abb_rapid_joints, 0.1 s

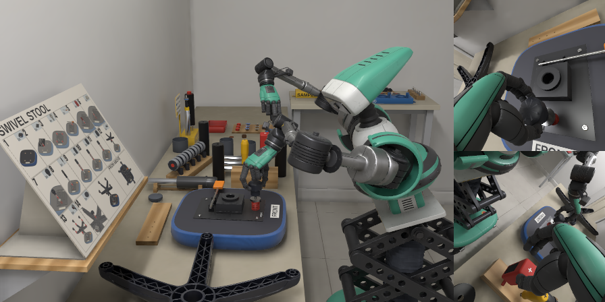R joints 131 74 -82 96 137 -107 -65, 440 -305 278, -1 -2 -100, -26 97 -2, 41, tips 15 19 125, 24 74 125, 6 75 126, -10 40 66, -22 39 60. L joints 133 35 -98 123 75 -100 114, 497 78 156, 0 -2 -100, -87 -50 1, 40, tips 14 -18 124, 23 -73 126, 6 -73 125, -10 -43 56, -22 -42 51. Torso joints 93. Base. Camera 430 1556 777, 10 -94 -32, -99 -10 -2
T_ROB_R: MoveAbsJ [131.0,73.8,-81.5,95.9,136.9,-107.0,-65.2], vmax, fine, tool0;
T_ROB_R: g_MoveTo 40.6;
T_ROB_R: Set_thumb [14.8,18.9,124.6];
T_ROB_R: Set_index [23.8,74.2,125.2];
T_ROB_R: Set_middle [6.0,74.8,125.7];
T_ROB_R: Set_ring [-10.0,39.8,65.8];
T_ROB_R: Set_little [-21.6,38.7,60.0];
T_ROB_L: MoveAbsJ [133.0,35.3,-97.8,122.6,75.4,-99.8,113.8], vmax, fine, tool0;
T_ROB_L: g_MoveTo 40.1;
T_ROB_L: Set_thumb [13.9,-18.0,124.4];
T_ROB_L: Set_index [23.4,-73.4,125.6];
T_ROB_L: Set_middle [5.9,-72.7,125.4];
T_ROB_L: Set_ring [-10.0,-42.9,55.6];
T_ROB_L: Set_little [-21.9,-41.7,50.6];
Set_torso [93.0];
Set_base [0.0,0.0,0.0];

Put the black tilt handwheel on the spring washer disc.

T_ROB_R: g_MoveTo 40.3;
T_ROB_R: Set_thumb [14.9,18.7,124.6];
T_ROB_R: Set_index [23.8,74.0,125.2];
T_ROB_R: Set_ring [-10.1,40.3,65.9];
T_ROB_R: Set_little [-21.3,38.6,60.0];
T_ROB_L: MoveAbsJ [133.0,34.7,-97.6,122.3,75.6,-100.0,114.1], vmax, fine, tool0;
T_ROB_L: g_MoveTo 25.3;
T_ROB_L: Set_thumb [15.4,-39.1,120.4];
T_ROB_L: Set_index [22.2,-63.6,124.1];
T_ROB_L: Set_middle [6.7,-62.8,122.5];
T_ROB_L: Set_ring [-10.2,-43.2,55.4];
T_ROB_L: Set_little [-21.2,-40.9,51.1];
